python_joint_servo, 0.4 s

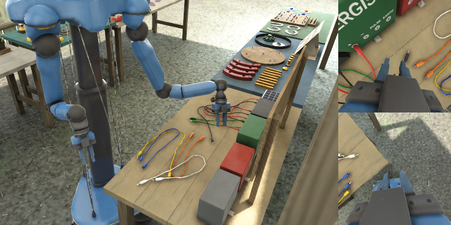R joints -8 -18 136 -4 -94 7, 391 -183 143, 40 0 -91, 0 -100 0, 30. L joints 58 17 88 23 -98 -72, 408 575 93, 38 -12 -92, -33 -95 -1, 30. Torso joints 773. Base. Camera 1382 -375 1079, -70 43 -57, 50 86 4
right.servo_j([-0.147, -0.309, 2.370, -0.062, -1.649, 0.130])
right.gripper.move(0.030)
left.servo_j([1.007, 0.294, 1.543, 0.396, -1.715, -1.259])
left.gripper.move(0.030)
torso.move(0.773)
base.move(0.000, 0.000, 0.000)

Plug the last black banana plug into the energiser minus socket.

right.servo_j([-0.149, -0.309, 2.370, -0.062, -1.649, 0.131])
left.servo_j([0.948, 0.243, 1.564, 0.426, -1.773, -1.459])
